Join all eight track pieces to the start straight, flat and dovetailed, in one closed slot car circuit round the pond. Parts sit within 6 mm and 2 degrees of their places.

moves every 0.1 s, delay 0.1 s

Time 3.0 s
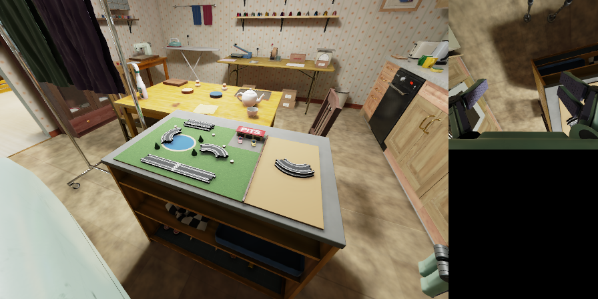C537 R587577266500600500420500560120e565547184 E537537

hold
E490504
E465513
E431525
E399536
E380543
E380543
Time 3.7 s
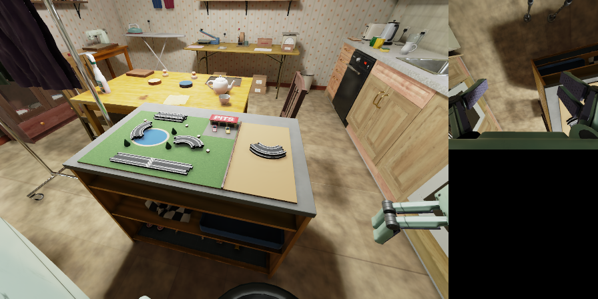C542 R578576285500600500409500541120e574545200 E525542

E398537
E432525
hold
hold
hold
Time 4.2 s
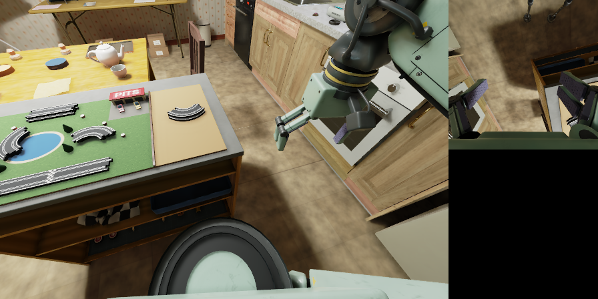C552 R545573317500600500400500494120e581543240 E497552

hold
hold
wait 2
Re503506504
Re507514509
hold
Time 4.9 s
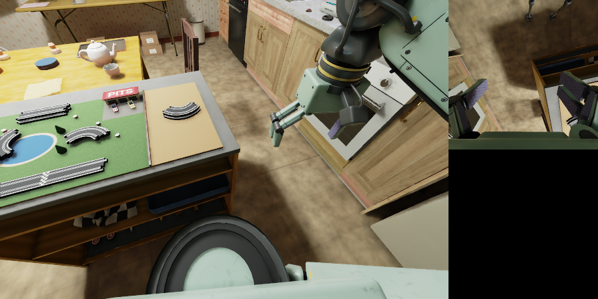C552 R544573318500600500400500493120e582543242 E496552

hold
hold
hold
B501503501
B503507503
B505513506
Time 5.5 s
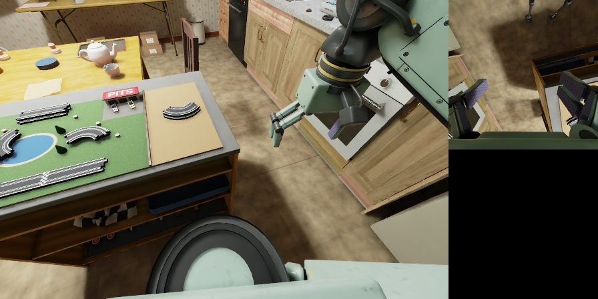C552 R543573318500600500400500492120e583546244 E496552

B506518509
B508523511
B510527513
B512531514
B512534516
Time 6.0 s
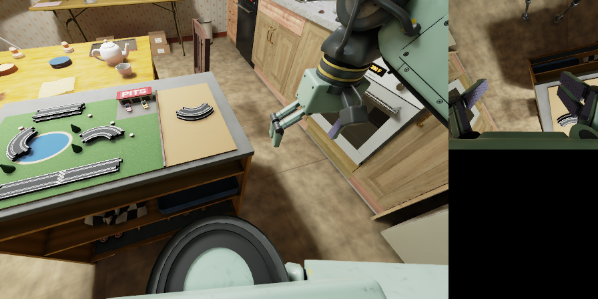C552 R543573318500600500400500492120e583546244 E496552

B513538518
B514541519
B515542520
B516544521
B517545522
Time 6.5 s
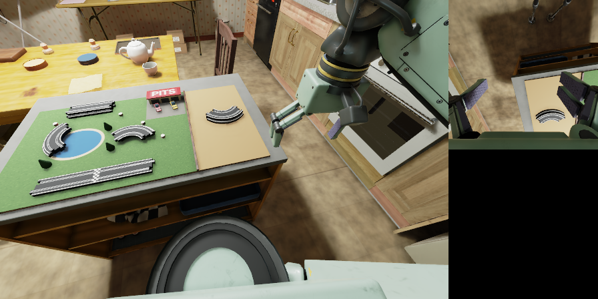C552 R544573318500600500400500492120e583546244 E496552

B516546521
B516546521
B516545521
B516543521
B515541520
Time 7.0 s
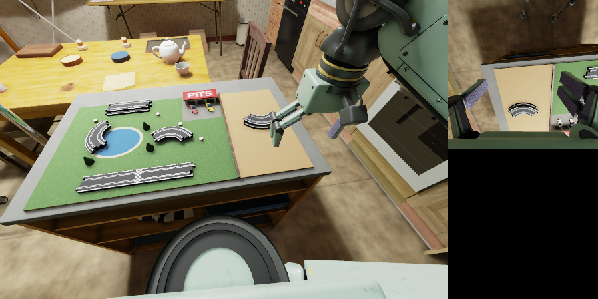C552 R544573318500600500400500492120e583546244 E496552

B514539518
B513536517
B511532515
B510528513
B508524511
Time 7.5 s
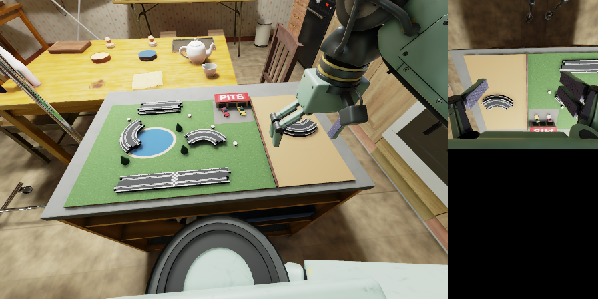C552 R544573318500600500400500492120e583546244 E496552

B507519509
B505514507
B504509504
hold
hold
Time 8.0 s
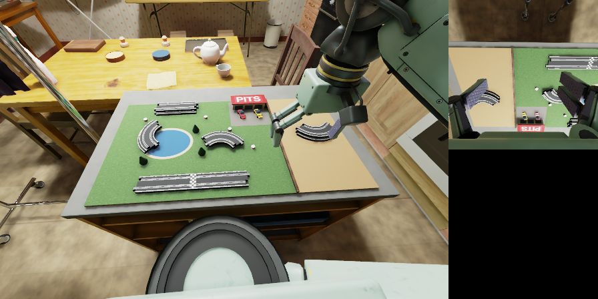C552 R544573318500600500400500492120e583546244 E496552

hold
hold
hold
R495501504500502500460
R489503509500505500460
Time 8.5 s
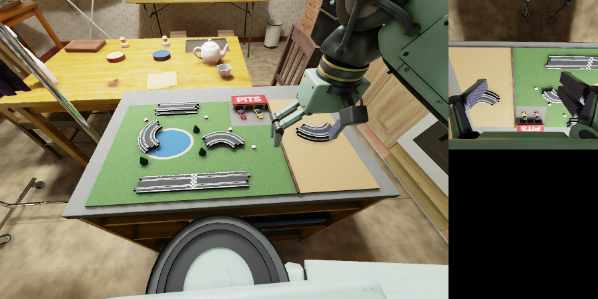C552 R544573318500600500400500492120e583546244 E496552

R478507518500509500460
R469509526500513500460e495485531
R463511531500516500460e495489543
R460512534500518500464e496497552
R458512536501518500500e492498556
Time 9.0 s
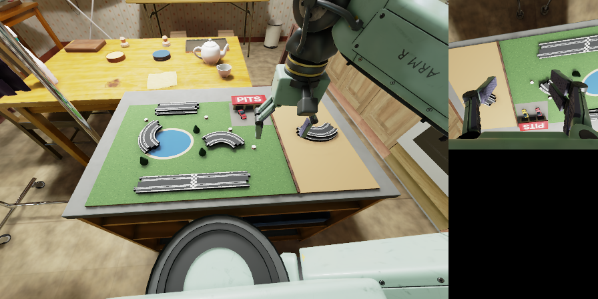C552 R532576328500600500401500511091e581540257 E496552

R459512535501518500500e489501555
R457512535501518500500e485501555
R457512536501518501500
R458512535501518501500e478498548
R458512535501519500500e476503550
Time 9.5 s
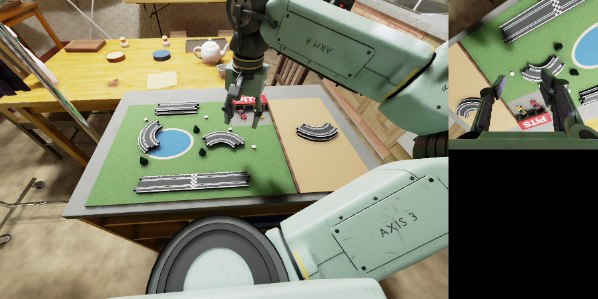C552 R510583346500600499409501542064e574539285 E496552

R459512535501518500500e473505548
R458512536501518500500e471511548
R458512536501518501500e468510544
R458513536501519501500e465504539
R458513536501519500500
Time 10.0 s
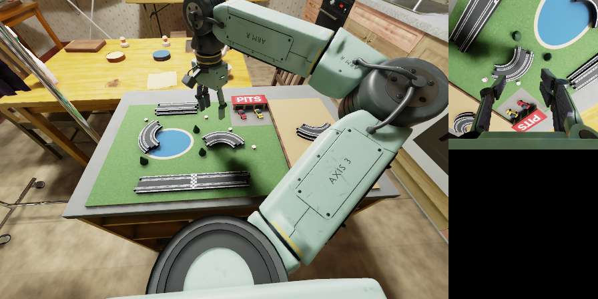C552 R488589364501600499427501569064e559542310 E496552

R458512535501518500500
R459512535501518501500
R459512536501518501500
R458512536501518500500
R458512536501518500500
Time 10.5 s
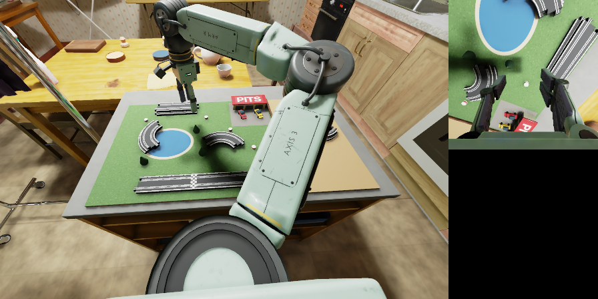C552 R466595382500600499454501589064e537543327 E496552

R459512535501518500500
R461513534501518500500
R464514531502516500500
R471513525502513501500
R483512516501508501500
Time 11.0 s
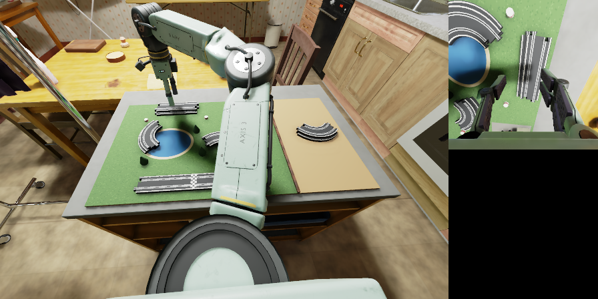C552 R445602399501600499484501599064e510548337 E496552

R492510509
R498506503501501500500
R500503501
hold
hold
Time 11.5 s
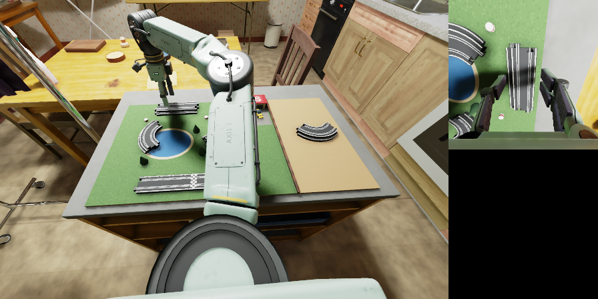C552 R440606403500600500492500600064e504552339 E496552

hold
hold
R500506500
R500513500
R500518500
R500519501
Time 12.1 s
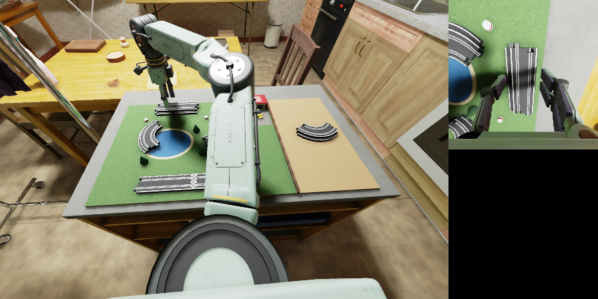C552 R440609403500600500491500600064e504553339 E496552

R500515500
R500511500
hold
hold
hold
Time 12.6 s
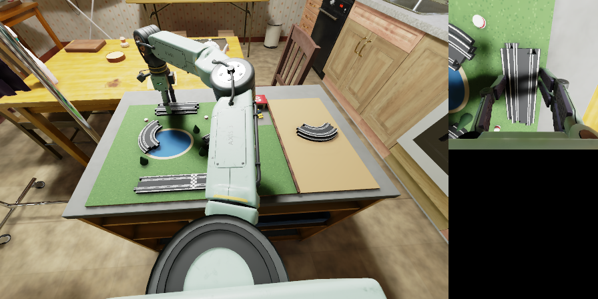C552 R440615403500600500491500600064e505556340 E496552

hold
R500500500500500500485
hold
hold
hold
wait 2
